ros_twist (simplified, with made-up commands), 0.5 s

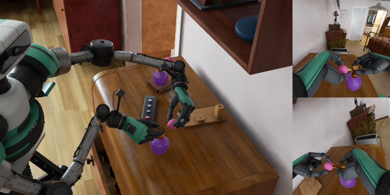R 503 202 111, 68 58 -45, 65 -76 2, 5, tips 17 32 124, 18 60 126, 6 45 63, -10 43 56, -22 42 51. L 546 244 119, -31 -63 -71, -75 63 -23, 28, tips 13 -26 124, 24 -68 125, 5 -71 125, -10 -43 56, -22 -42 51. Base. Camera 649 -733 1020, -16 76 -63, 98 21 0

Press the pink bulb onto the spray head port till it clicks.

right_twist: {linear: {x: -0.001, y: -0.001, z: -0.003}, angular: {x: 0.00, y: 0.00, z: 0.00}}
right_gripper: {position: 0.000}
right_thumb: {thumb_x: 0.000, thumb_y: 0.000, thumb_z: 0.000}
right_index: {index_x: 0.000, index_y: 0.000, index_z: 0.000}
right_middle: {middle_x: 0.000, middle_y: 0.000, middle_z: 0.000}
right_ring: {ring_x: 0.000, ring_y: 0.000, ring_z: 0.000}
right_little: {little_x: 0.000, little_y: 0.000, little_z: 0.000}
left_twist: {linear: {x: 0.012, y: 0.010, z: 0.001}, angular: {x: 0.00, y: 0.00, z: 0.00}}
left_gripper: {position: 0.013}
left_thumb: {thumb_x: 0.000, thumb_y: 0.000, thumb_z: 0.000}
left_index: {index_x: 0.000, index_y: 0.002, index_z: -0.002}
left_middle: {middle_x: 0.002, middle_y: 0.003, middle_z: 0.000}
left_ring: {ring_x: 0.000, ring_y: 0.000, ring_z: 0.000}
left_little: {little_x: 0.000, little_y: 0.000, little_z: 0.000}
cmd_vel: {linear: {x: 0.000, y: 0.000}, angular: {z: 0.000}}
